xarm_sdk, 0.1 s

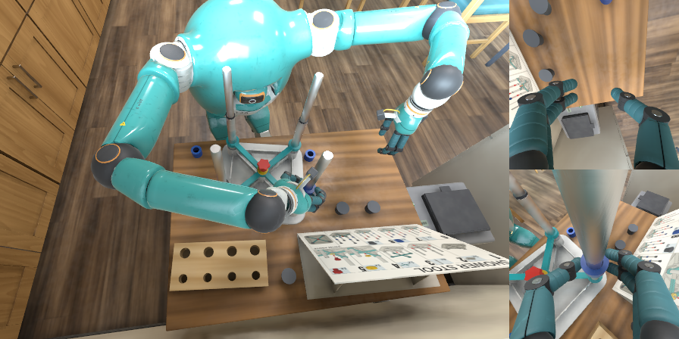R 519 -13 234, -24 67 -70, 93 36 2, 30, tips 0 -24 144, 12 23 147, -12 24 146. L 459 300 197, -1 1 -100, -87 49 1, 49, tips 0 34 145, 12 -32 146, -12 -32 146. Base. Camera 669 -243 787, -40 20 -89, 38 92 4
right.set_servo_cartesian([519.2, -12.8, 234.1, 178.2, -45.5, 112.4])
right.set_gripper_position(202)
right.move_thumb(0.0, -23.7, 144.2)
right.move_index(11.5, 22.7, 146.6)
right.move_middle(-11.5, 23.9, 146.4)
left.set_servo_cartesian([459.3, 300.0, 197.4, 179.3, 0.3, -119.6])
left.set_gripper_position(329)
left.move_thumb(0.0, 33.7, 145.4)
left.move_index(11.5, -32.2, 146.1)
left.move_middle(-11.5, -32.1, 146.2)
base.move(0.0, 0.0, 0.0)

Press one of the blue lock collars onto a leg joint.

right.set_servo_cartesian([519.1, -12.9, 236.8, 178.6, -45.3, 112.2])
right.set_gripper_position(100)
right.move_thumb(0.0, 7.3, 129.3)
right.move_index(11.5, -3.8, 135.9)
right.move_middle(-11.5, -2.4, 136.6)
left.set_servo_cartesian([459.7, 299.9, 197.7, 179.3, 0.3, -119.6])
left.set_gripper_position(330)
left.move_thumb(0.0, 33.5, 145.3)
left.move_index(11.5, -32.5, 146.2)
left.move_middle(-11.5, -32.4, 146.1)
